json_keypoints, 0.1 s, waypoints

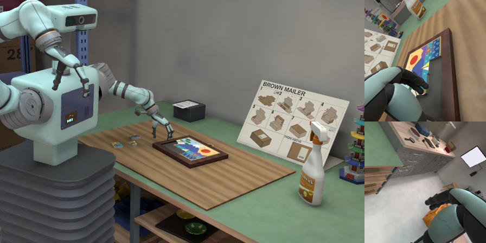R 362 -392 536, 0 0 -100, 100 0 0, 81, tips 13 -10 103, 18 89 104, 3 90 105. L 144 535 71, 1 0 -100, -99 -17 -1, 55, tips 12 -6 104, 18 -73 105, 3 -73 105. Base. Camera 1137 -1366 874, -40 86 -32, 90 44 5
{"right": {"points": [361.8, -391.5, 655.7, 311.9, -391.6, 535.6, 412.5, -391.8, 535.9], "thumb": [12.6, -10.4, 103.3], "index": [17.8, 89.0, 104.3], "middle": [3.4, 89.6, 105.3]}, "left": {"points": [143.4, 535.4, 191.3, 107.2, 529.0, 71.0, 181.3, 541.9, 71.6], "thumb": [12.2, -5.7, 104.4], "index": [17.8, -73.4, 105.2], "middle": [3.4, -73.5, 105.2]}, "base": [0.0, 0.0, 0.000]}

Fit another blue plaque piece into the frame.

{"right": {"points": [362.2, -391.6, 655.7, 312.0, -391.6, 535.6, 412.6, -391.7, 535.7]}, "left": {"points": [85.9, 552.1, 189.0, 52.1, 537.3, 68.8, 121.3, 566.9, 69.3], "thumb": [12.4, -5.4, 104.4], "index": [17.8, -73.1, 105.2], "middle": [3.5, -73.7, 105.3]}, "base": [0.2, 0.0, 0.000]}
